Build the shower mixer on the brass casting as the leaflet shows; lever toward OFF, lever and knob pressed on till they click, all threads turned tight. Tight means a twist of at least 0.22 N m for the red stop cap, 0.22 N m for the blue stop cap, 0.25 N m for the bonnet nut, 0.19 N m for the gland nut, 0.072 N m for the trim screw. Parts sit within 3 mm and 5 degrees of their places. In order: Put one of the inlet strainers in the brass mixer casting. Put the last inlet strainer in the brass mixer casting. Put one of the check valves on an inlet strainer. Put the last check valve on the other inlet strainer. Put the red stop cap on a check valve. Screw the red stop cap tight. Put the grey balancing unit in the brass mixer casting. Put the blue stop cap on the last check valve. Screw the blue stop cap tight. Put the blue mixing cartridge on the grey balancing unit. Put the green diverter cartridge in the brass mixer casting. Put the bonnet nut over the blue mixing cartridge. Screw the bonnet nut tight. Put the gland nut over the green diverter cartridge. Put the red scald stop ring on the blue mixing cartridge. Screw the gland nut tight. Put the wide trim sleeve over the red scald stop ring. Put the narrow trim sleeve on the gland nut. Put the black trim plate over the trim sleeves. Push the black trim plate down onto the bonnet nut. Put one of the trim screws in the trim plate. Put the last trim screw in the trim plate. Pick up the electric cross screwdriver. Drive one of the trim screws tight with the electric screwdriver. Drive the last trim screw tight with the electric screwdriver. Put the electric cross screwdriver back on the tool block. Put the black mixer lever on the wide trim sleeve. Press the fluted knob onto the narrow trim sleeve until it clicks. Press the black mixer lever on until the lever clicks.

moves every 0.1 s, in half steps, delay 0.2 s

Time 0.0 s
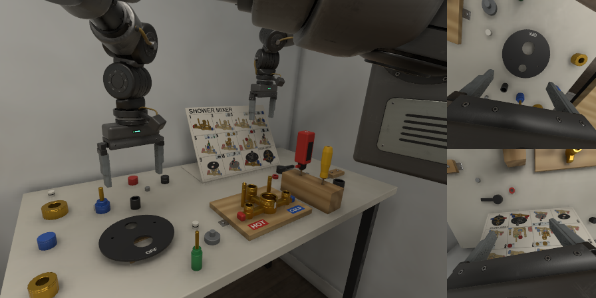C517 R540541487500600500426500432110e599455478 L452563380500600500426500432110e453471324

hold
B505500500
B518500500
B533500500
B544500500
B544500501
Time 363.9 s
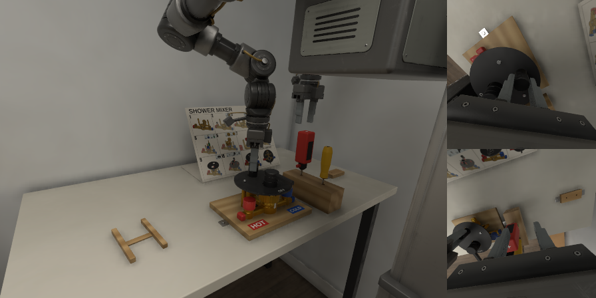C517 R575540462500600500585500552050e617442495 L527570422500600500518500598029e473473421

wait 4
L500500500500500500510
hold
hold
hold
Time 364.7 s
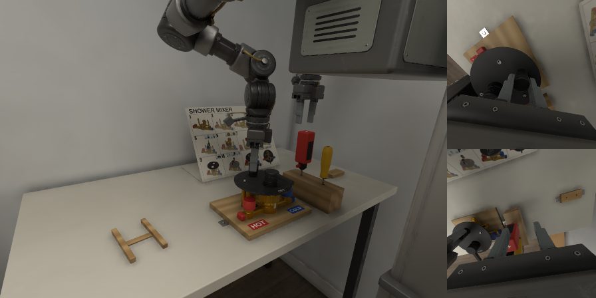C517 R575540462500600500585500553050e617442495 L527570422500600500518500598029e473473420

L500494500
L500474500
L491456496
L460456486
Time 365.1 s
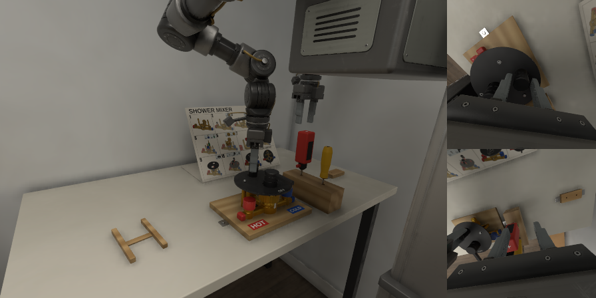C517 R575540462500600500585500553050e617442495 L527570422500600500518500598039e472473421

L426472474500500500503
L400498465
L387516459500500500505
L386526457e403506410
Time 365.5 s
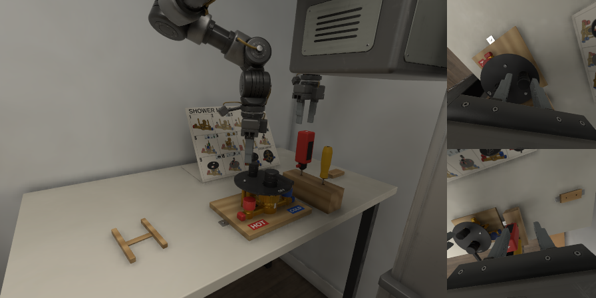C517 R575540462500600500585500552050e617442495 L520562420500600500519500598039e465466417

L387526459e410500404
L389526460
L389526460500500500504
L391526461
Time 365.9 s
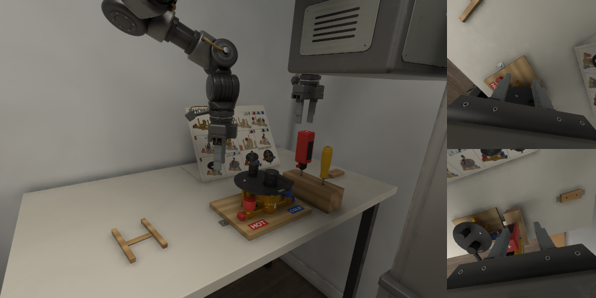C517 R574540462500600500585500553050e617442495 L498566412500600500519500598044e446467400

L389526460
L398524464
L414520468e471496423
L438514478
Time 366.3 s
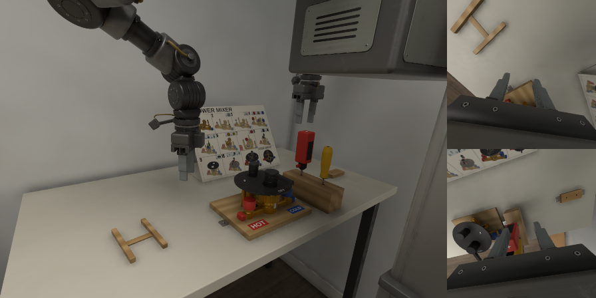C517 R575540462500600500585500553050e617442495 L475571404501600500519500598048e432468377

L462508488
L483504495
hold
L500500500
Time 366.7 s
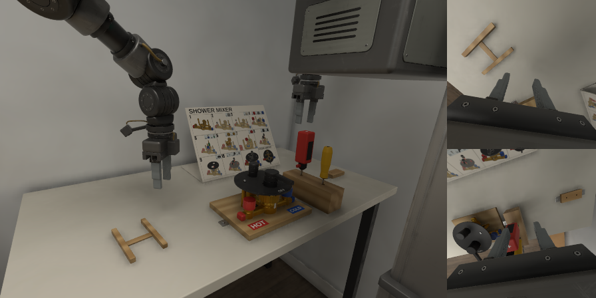C517 R575540462500600500585500553050e617442495 L462574399501600500519500598048e427467365

hold
hold
hold
hold
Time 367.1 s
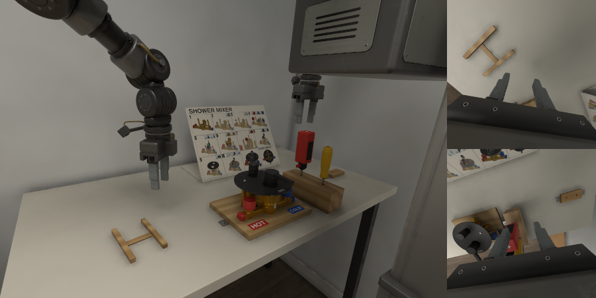C517 R575540462500600500585500553050e617442495 L461575399500600500519500598048e427467364

hold
hold
hold
hold
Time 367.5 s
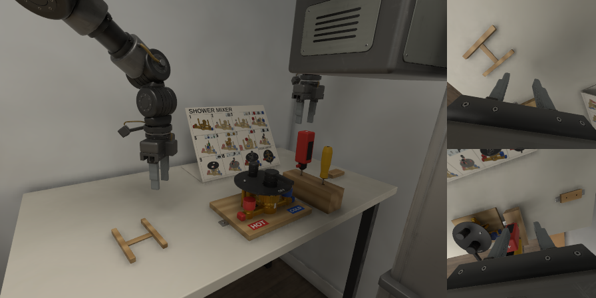C517 R575540462500600500585500553050e617442495 L461575399500600500519500598048e427467364

done
